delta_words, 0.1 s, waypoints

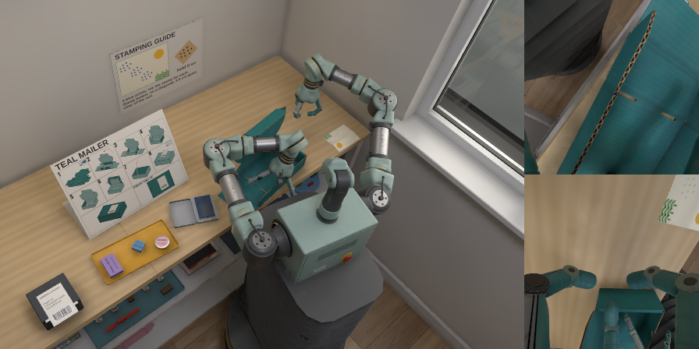R 316 1386 1373, -5 100 -7, 38 -5 -92, 40, tips 0 -28 133, 24 14 132, -24 14 132. L 200 1492 1076, -24 96 -16, -91 -27 -31, 142, tips 0 109 127, 95 -56 129, -96 -55 128. Base. Camera 2360, 9 79 60, 99 -11 0

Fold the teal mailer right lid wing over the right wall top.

R right 16 up 6 away 34 ccw 18 close 1t500501501i500500500m500500500 L down 6 near 4 tipnear 4 tipleft 1t500499501i501500499m506499503 B500500500
